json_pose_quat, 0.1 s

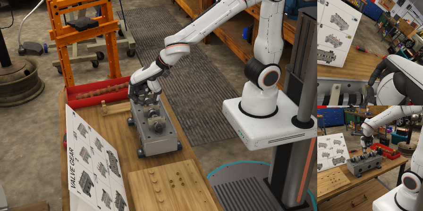R 560 -8 155, 0 1 -100, 87 -49 -1, 0, tips 22 54 155, 27 78 157, 9 64 89, -14 61 80, -31 59 72. Base. Camera 758 1172 958, -17 -81 -56, -97 24 -5
{"arm": {"position": [0.560, -0.008, 0.155], "rotation": [0.005, -0.862, -0.506, -0.001], "gripper": 0.000, "thumb": [0.022, 0.054, 0.155], "index": [0.027, 0.078, 0.157], "middle": [0.009, 0.064, 0.089], "ring": [-0.014, 0.061, 0.080], "little": [-0.031, 0.059, 0.072]}, "base": [0.000, 0.000, 0.000]}

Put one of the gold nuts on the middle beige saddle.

{"arm": {"position": [0.561, -0.006, 0.154], "rotation": [0.001, -0.932, -0.362, 0.001], "thumb": [0.025, 0.062, 0.151], "index": [0.028, 0.070, 0.152], "ring": [-0.015, 0.061, 0.080], "little": [-0.031, 0.059, 0.073]}}
